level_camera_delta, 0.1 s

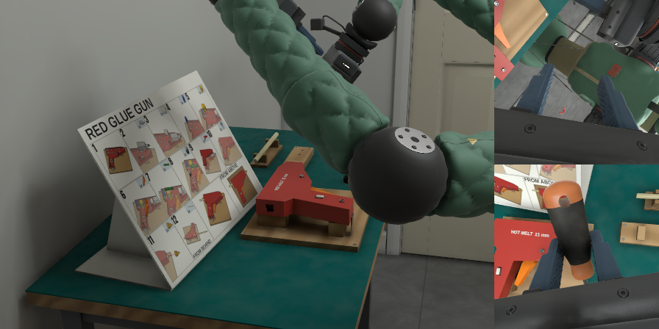R 117 388 1370, -62 79 -2, -1 1 100, 31. L 100 279 1247, 64 71 28, 66 -70 28, 50. Base. Camera 594, -1 36 93, 100 3 0

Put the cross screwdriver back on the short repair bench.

R465523555499539488488 L500500500 B500500500
